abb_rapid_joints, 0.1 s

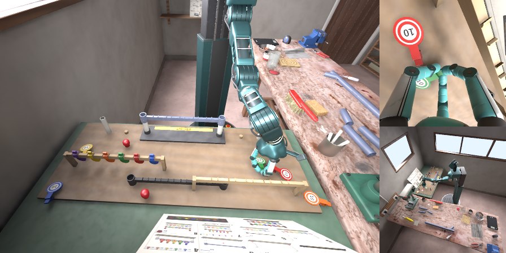R joints 18 59 40 36 -101 69, 670 -129 39, 21 -9 -97, 8 -99 11, 7, tips 0 -14 152, 6 3 147, -13 7 151. Torso joints 557. Base. Camera 913 -495 612, -68 21 -71, 29 96 1
MoveAbsJ [18.0,59.1,39.7,35.6,-101.2,69.0], vmax, fine, tool0;
g_MoveTo 7.1;
Set_thumb [0.0,-14.5,151.5];
Set_index [5.5,3.2,147.1];
Set_middle [-12.8,7.4,151.3];
Set_torso [557.0];
Set_base [0.0,0.0,0.0];

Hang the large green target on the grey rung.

MoveAbsJ [18.0,59.7,41.8,35.9,-103.4,70.6], vmax, fine, tool0;
g_MoveTo 0.0;
Set_thumb [0.0,-3.6,146.0];
Set_index [0.1,0.5,144.5];
Set_middle [2.2,-1.6,143.3];
